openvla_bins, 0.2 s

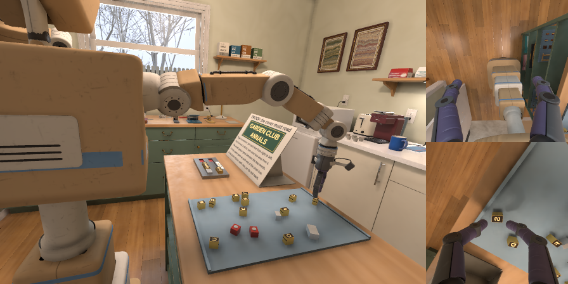R 389 184 733, -6 96 28, -64 18 -75, 33, tips 0 -25 146, 0 24 146. L -580 -85 815, -6 96 27, 96 -2 28, 126, tips 0 75 146, 0 -74 147. Base. Camera 416, 6 -96 -27

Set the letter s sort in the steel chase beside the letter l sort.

127 139 131 127 130 129 67 128 128 128 128 128 128 128 128 128 128 128 128 255 128 128 128 128 128 128 128 128 128
